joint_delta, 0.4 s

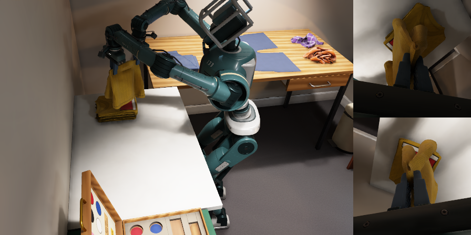R joints 129 18 -110 86 118 -87 14, 475 -68 296, 12 -8 -99, -72 67 -15, 7. L joints 117 8 -106 55 118 -88 -88, 571 35 296, 10 -9 -99, 72 -68 13, 7. Torso joints 350. Base. Camera 281 1371 1100, -1 -78 -63, -100 -2 4

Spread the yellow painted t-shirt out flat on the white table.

R487507494472444517336498 L527519460547501559652498 T501 B500500500
